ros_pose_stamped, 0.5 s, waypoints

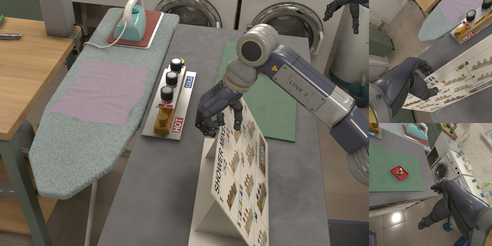R 467 -159 201, 0 0 -100, 100 0 0, 96, tips 15 -12 123, 21 106 124, 4 106 125, -13 107 122, -28 104 102. L 329 569 246, -24 -20 -95, -73 -61 31, 41, tips 15 -18 124, 23 -74 125, 3 -74 125, -10 -40 63, -22 -40 55. Base. Camera -122 1122 893, 54 -51 -67, -67 -74 3
right_pose: {position: {x: 0.4669, y: -0.1586, z: 0.2006}, orientation: {x: -0.707, y: -0.707, z: 0.001, w: 0.000}}
right_gripper: {position: 0.0960}
right_thumb: {thumb_x: 0.0150, thumb_y: -0.0120, thumb_z: 0.1231}
right_index: {index_x: 0.0211, index_y: 0.1056, index_z: 0.1242}
right_middle: {middle_x: 0.0040, middle_y: 0.1063, middle_z: 0.1253}
right_ring: {ring_x: -0.0125, ring_y: 0.1067, ring_z: 0.1216}
right_little: {little_x: -0.0281, little_y: 0.1044, little_z: 0.1022}
left_pose: {position: {x: 0.3286, y: 0.5695, z: 0.2465}, orientation: {x: 0.894, y: -0.419, z: -0.067, w: 0.142}}
left_gripper: {position: 0.0406}
left_thumb: {thumb_x: 0.0149, thumb_y: -0.0181, thumb_z: 0.1237}
left_index: {index_x: 0.0233, index_y: -0.0739, index_z: 0.1250}
left_middle: {middle_x: 0.0027, middle_y: -0.0736, middle_z: 0.1249}
left_ring: {ring_x: -0.0099, ring_y: -0.0402, ring_z: 0.0629}
left_little: {little_x: -0.0218, little_y: -0.0400, little_z: 0.0549}
base: {forward: 0.0000, left: 0.0000, turn_left: 0.000}

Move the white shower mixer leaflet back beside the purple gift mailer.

right_pose: {position: {x: 0.4670, y: -0.1585, z: 0.2005}, orientation: {x: -0.707, y: -0.707, z: 0.001, w: 0.001}}
left_pose: {position: {x: 0.3326, y: 0.5728, z: 0.2648}, orientation: {x: 0.894, y: -0.419, z: -0.067, w: 0.142}}
left_thumb: {thumb_x: 0.0147, thumb_y: -0.0191, thumb_z: 0.1244}
left_index: {index_x: 0.0233, index_y: -0.0744, index_z: 0.1249}
left_middle: {middle_x: 0.0058, middle_y: -0.0745, middle_z: 0.1249}
left_ring: {ring_x: -0.0099, ring_y: -0.0400, ring_z: 0.0657}
left_little: {little_x: -0.0218, little_y: -0.0397, little_z: 0.0587}
